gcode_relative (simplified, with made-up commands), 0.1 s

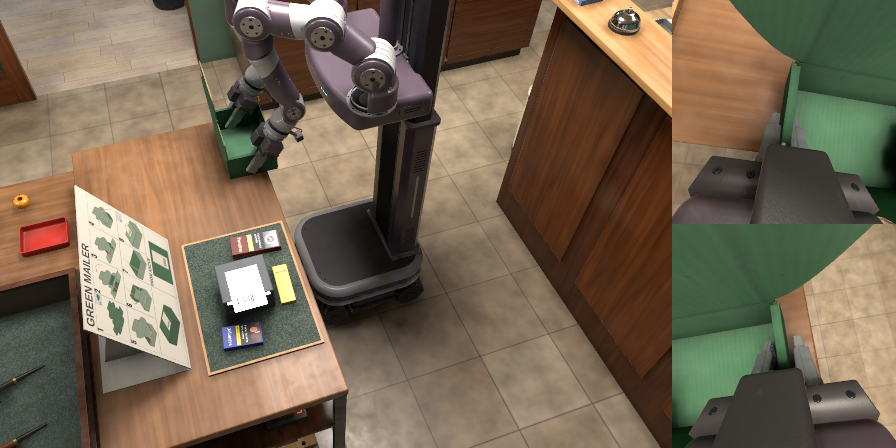R 397 -104 29, 57 -3 -82, -1 -100 3, 28. L 382 104 32, 58 -1 -81, -2 -100 -1, 13. Base. Camera 559 1322 1270, -21 -59 -78, -94 33 0

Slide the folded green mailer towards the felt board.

T1 G91 G1 X0.0 Y-1.4 Z-0.1 A-1.5 B0.0 C0.0 S28.4
T2 G91 G1 X0.0 Y0.0 Z0.0 A0.0 B0.0 C0.0 S0.0
